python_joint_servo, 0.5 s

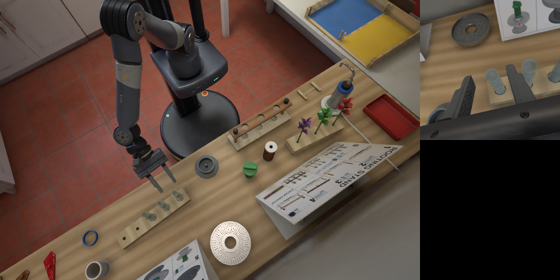R joints 51 44 90 -102 -41 -117, 520 -336 971, 78 6 -62, 8 -100 0, 46. Torso joints 531. Base. Camera 820 -246 1815, -39 14 -91, 53 84 -10
arm.servo_j([0.886, 0.772, 1.573, -1.780, -0.718, -2.036])
arm.gripper.move(0.046)
torso.move(0.531)
base.move(0.000, 0.000, 0.000)

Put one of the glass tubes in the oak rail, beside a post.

arm.servo_j([0.961, 0.924, 1.321, -1.739, -0.674, -1.932])
